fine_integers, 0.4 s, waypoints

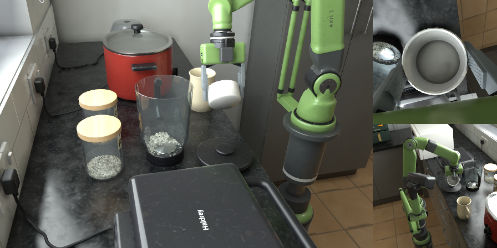R 302 8 143, 1 31 -95, -100 8 1, 86. Camera 599 782 547, -21 -83 -52, -97 23 2
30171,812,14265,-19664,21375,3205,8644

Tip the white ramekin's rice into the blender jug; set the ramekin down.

29153,-3489,6208,-21463,24708,-1384,7699
